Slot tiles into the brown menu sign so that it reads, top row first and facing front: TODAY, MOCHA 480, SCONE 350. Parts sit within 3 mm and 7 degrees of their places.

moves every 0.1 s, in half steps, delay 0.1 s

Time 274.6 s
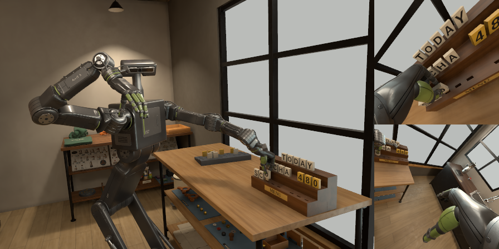C509 R444525498500600500588501453096t515488623i521606624m504606625r487607622l472604602e358517507 L589613576502600509408506461000t515464624i516442625m507455563r490458556l478458551e529556630

L494508502
L498506501
L500508503500500500500
L500510503
L500510503
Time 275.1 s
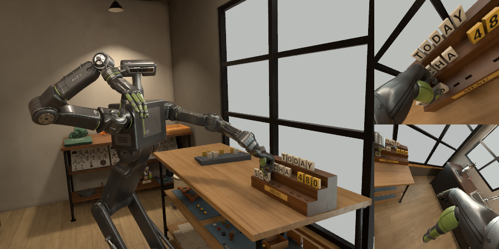C509 R443525498500600500588500453096t515488623i521606624m504606625r487607622l472604602e358517507 L588616575506599509408509462000t515464624i516442625m507455563r490458556l478458551e529557630

L498508504
L498504504
L500500503
hold
hold
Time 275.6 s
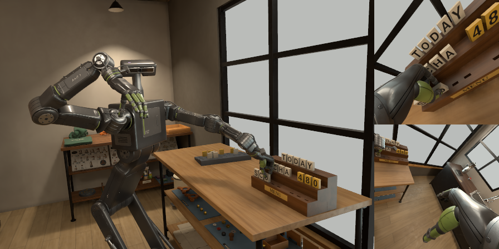C509 R443525498500600500588500453096t515488623i521606624m504606625r487607622l472604602e358517507 L588617575506599510408509462000t515464624i516442625m507455563r490458556l478458551e529558630

Lt501489497i501510497r500499500
L500500503500502500500t500497499i500503499r500499500
Lt500501500i500499500r500501500
Lt500503500i500497500r500501500
Lt500504500i499496500
hold
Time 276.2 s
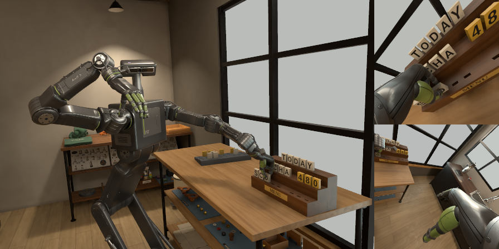C509 R444525498500600500588501453096t515488623i521606624m504606625r487607622l472604602e358517507 L588618575506599510408509463004t515467625i516440625m507455563r490458556l478458551e529558630

Lm500500502r500501502l500501501
L498494504t501505500i500496500m500503504r500502503l501502505
L497484502t501508500i500492500m500500505r500501506l501501504
L497472502t500507500m500500504l501502504
L496460505500504500500m499498505r500500503l500501504
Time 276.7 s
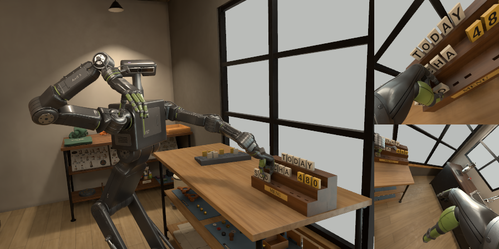C509 R443525498500600500588501453096t515488623i521606624m504606625r487607622l472604602e358517507 L588616575506599510408509463015t515474625i515432626m507456567r490460561l478460555e529558631

L497454510501508502500m499501506r500500502l500501504
L499458518501514502500m500501505r500500502
L499466528501520502500r500500502
L497470542501522502500r500500502
L494474555503524500500
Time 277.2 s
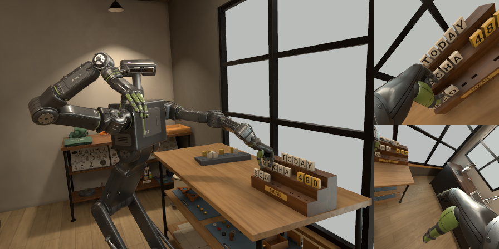C509 R443525498500600501588501453096t515488623i521606624m504606625r487607622l472604602e358517507 L588605580507599510404509475019t515477625i515429626m506457574r490460565l478461559e533553640

L488478571504528502500e517484600
L486480588502530503500e512480616
L484482609502532503500
L481484624504532502500
L478486641503534500500
